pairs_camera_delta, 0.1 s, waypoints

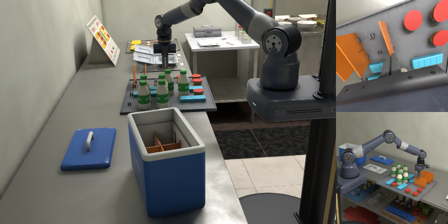R -13 -230 1862, 4 92 39, 100 -4 1, 2. Base. Camera 629, -4 -92 -39

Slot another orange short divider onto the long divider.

position x=-1 y=-26 z=-11 rotation rx=+0.3 ry=+0.0 rz=-0.4 grip=-2 | base forward=+0 left=+0 turn_left=+0.0
